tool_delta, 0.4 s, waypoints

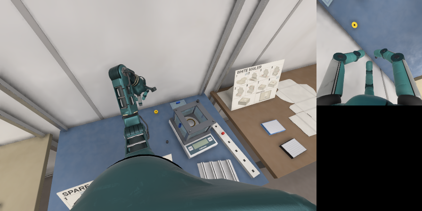R -106 566 454, 1 100 0, -76 1 -65, 28, tips 0 -22 152, 19 11 152, -19 11 152. Base. Camera 781, 0 81 59, 100 0 0

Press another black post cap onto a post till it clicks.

R462587527500508490501t500501500i500500500m499500500 B500500500
